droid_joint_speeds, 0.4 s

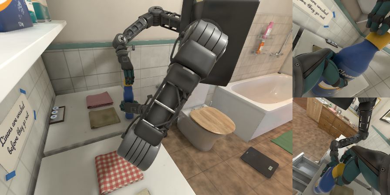R joints 106 28 -118 105 -42 54 101, 380 -8 1112, 0 -1 -100, -66 75 -1, 56, tips 15 11 124, 21 82 125, 4 83 125, -12 82 121. L joints 25 39 -93 112 121 62 3, 387 -3 958, 51 -82 -27, -85 -53 1, 53, tips 13 -13 124, 21 -81 126, 4 -81 125, -12 -83 121. Torso joints 499. Base. Camera 66 667 1439, 25 -82 -52, -95 -30 3

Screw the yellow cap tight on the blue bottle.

[-0.17, -0.58, 0.19, -0.57, -0.17, 1.27, -1.54, 0.41, 0.000, 0.000, 0.000, 0.000, 0.000, 0.000, 0.000, 0.000, 0.000, 0.000, 0.000, 0.000, 0.00, 0.00, 0.00, 0.00, 0.00, 0.00, 0.00, 0.60, 0.000, 0.000, 0.000, 0.000, 0.000, 0.000, 0.000, 0.000, 0.000, 0.000, 0.000, 0.000, 0.000, 0.000, 0.000, 0.000]
